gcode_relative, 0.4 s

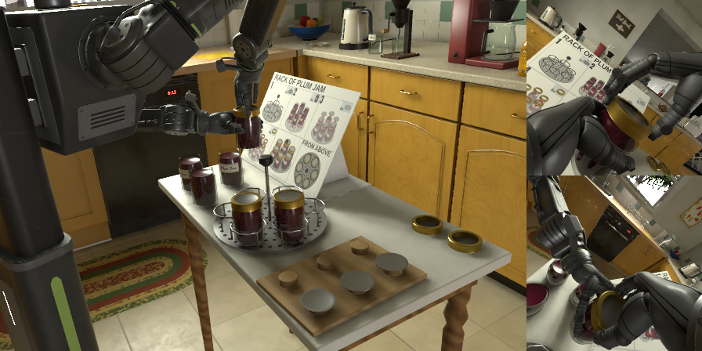R 462 -53 239, 1 -1 -100, 56 83 0, 60, tips 13 4 104, 18 76 105, 4 78 105, -10 74 102, -23 72 92. L 468 -65 194, 4 -98 -18, -100 -4 -1, 57, tips 12 -3 105, 17 -72 105, 3 -73 106, -12 -75 103, -23 -75 91. Base. Camera -354 -848 532, 68 62 -39, 65 -75 -7

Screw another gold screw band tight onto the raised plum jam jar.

T1 G91 G1 X3.2 Y1.3 Z-0.8 A0.0 B-0.2 C-34.1 S45.0
T1 M100 (thumb) 1.1 0.0 0.7
T2 G91 G1 X2.7 Y-0.4 Z0.2 A0.2 B0.2 C17.1 S42.1
T2 M100 (middle) -1.0 -0.2 0.2
T2 M100 (little) -1.3 0.1 0.1
